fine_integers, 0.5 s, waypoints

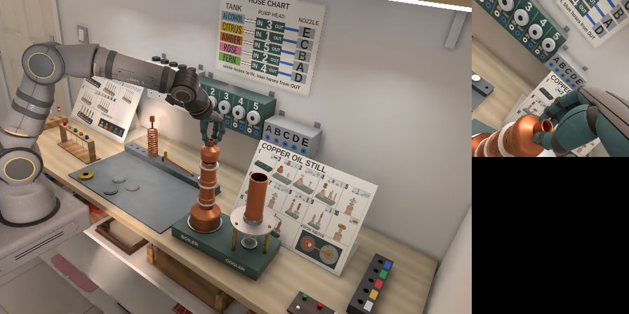R 458 -297 1113, 0 0 -100, 98 -17 0, 13, tips 13 26 105, 20 51 106, 5 51 105. Base. Camera -276 -867 1590, 73 48 -49, 59 -81 9
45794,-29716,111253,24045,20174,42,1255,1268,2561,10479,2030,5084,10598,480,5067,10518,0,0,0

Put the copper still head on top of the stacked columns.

45956,-29599,110853,23968,20263,28,7,1462,3893,10080,1909,4361,10388,476,4596,10319,34,33,-5
